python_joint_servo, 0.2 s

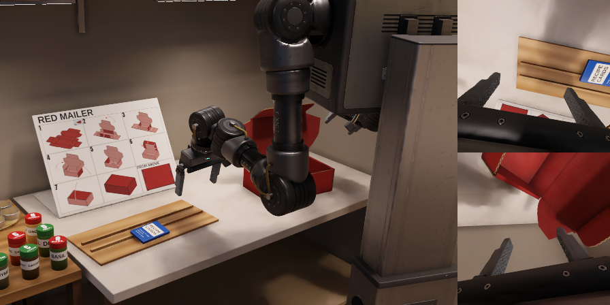R joints 8 10 -42 120 61 -70 7, 515 -160 221, 75 6 -66, 28 87 40, 76. L joints -10 -6 18 122 11 -95 -7, 370 353 117, 28 4 -96, -37 92 -8, 110. Torso joints 926. Base. Camera -1029 741 741, 89 -30 -34, -31 -95 5
right.servo_j([0.132, 0.176, -0.736, 2.098, 1.073, -1.219, 0.126])
right.gripper.move(0.076)
left.servo_j([-0.171, -0.099, 0.314, 2.137, 0.197, -1.664, -0.129])
left.gripper.move(0.110)
torso.move(0.926)
base.move(0.000, 0.000, 0.000)

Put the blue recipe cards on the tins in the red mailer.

right.servo_j([0.133, 0.174, -0.737, 2.097, 1.077, -1.218, 0.123])
left.servo_j([-0.153, -0.134, 0.495, 2.122, 0.242, -1.651, -0.324])
